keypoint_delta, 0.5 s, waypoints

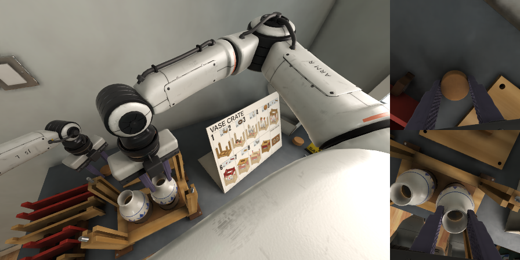R -101 378 150, 0 100 0, 80 0 60, 40. L -398 551 270, 0 100 0, 37 0 93, 46. Base. Head -30 47. Camera 578, 0 73 68, 100 0 0

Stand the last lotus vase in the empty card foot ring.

R500519500507500506493500495 L500500500497500490503500509 B500500500
